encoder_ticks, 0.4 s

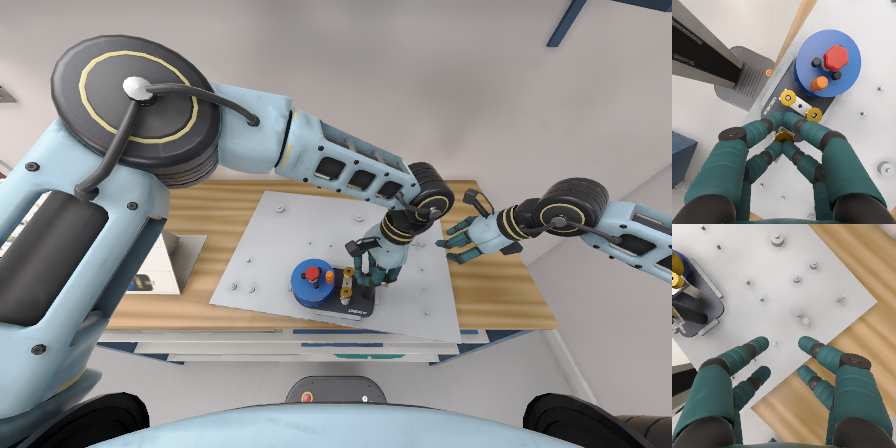R joints 90 90 -96 131 -93 60 -93, 417 -271 145, 31 30 -90, 68 -73 -1, 30, tips 19 -23 131, 19 23 131, -19 23 131, -19 -23 131. L joints 118 -13 -117 86 -52 78 106, 340 -68 144, -11 26 -96, 91 40 1, 0, tips 18 6 132, 19 -6 132, -19 -8 131, -19 5 132. Torso joints 747. Base. Head 0 52. Camera 129 -3 581, 62 0 -78, 0 -100 0
3069,3074,955,3535,991,2726,995,30,19,-23,131,19,23,131,-19,23,131,-19,-23,131,3386,1896,711,3022,1457,2932,3253,0,18,6,132,19,-6,132,-19,-8,131,-19,5,132,747,0,0,2048,2049,2634

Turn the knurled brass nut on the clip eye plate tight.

3068,3074,955,3535,992,2726,994,30,19,-24,132,19,23,131,-19,24,131,-19,-23,131,3394,1926,686,3029,1544,2876,3520,0,18,1,130,19,0,129,-19,-3,129,-19,0,129,747,0,0,2048,2049,2634
